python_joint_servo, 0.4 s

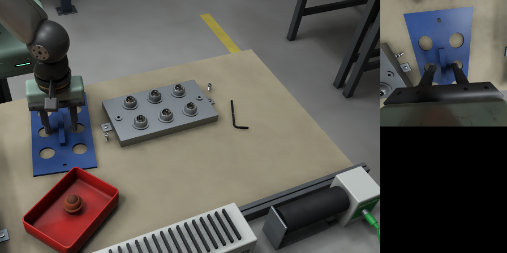R joints 21 33 51 121 -39 43 -115, 436 147 20, 0 -1 -100, -18 -98 1, 46. Torso joints 481. Camera 1154 51 751, -60 36 -71, 42 90 9
arm.servo_j([0.372, 0.579, 0.886, 2.120, -0.674, 0.756, -2.012])
arm.gripper.move(0.046)
torso.move(0.481)

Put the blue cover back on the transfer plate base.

arm.servo_j([0.370, 0.580, 0.883, 2.120, -0.678, 0.753, -2.009])
arm.gripper.move(0.006)
